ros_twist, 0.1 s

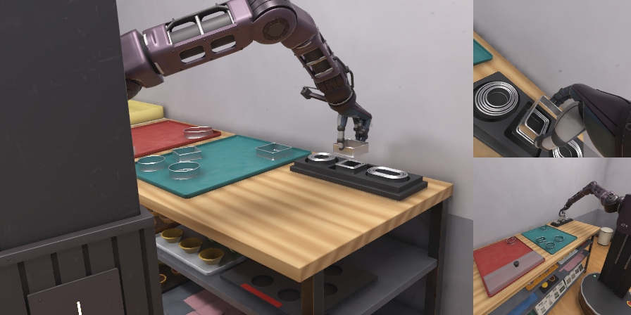R 31 -730 96, 0 0 -100, 17 -99 0, 62, tips 13 3 105, 20 77 105, 5 77 105, -8 35 47, -18 35 43. Base. Camera -842 104 428, 83 -48 -29, -51 -86 -5

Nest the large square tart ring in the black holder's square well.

twist: {linear: {x: 0.010, y: -0.005, z: -0.068}, angular: {x: -0.06, y: 0.42, z: 0.01}}
gripper: {position: 0.047}
thumb: {thumb_x: 0.000, thumb_y: 0.000, thumb_z: 0.000}
index: {index_x: 0.000, index_y: 0.000, index_z: 0.000}
middle: {middle_x: 0.000, middle_y: 0.000, middle_z: 0.000}
ring: {ring_x: 0.000, ring_y: 0.000, ring_z: 0.000}
little: {little_x: 0.000, little_y: 0.000, little_z: 0.000}
cmd_vel: {linear: {x: 0.000, y: 0.000}, angular: {z: 0.00}}
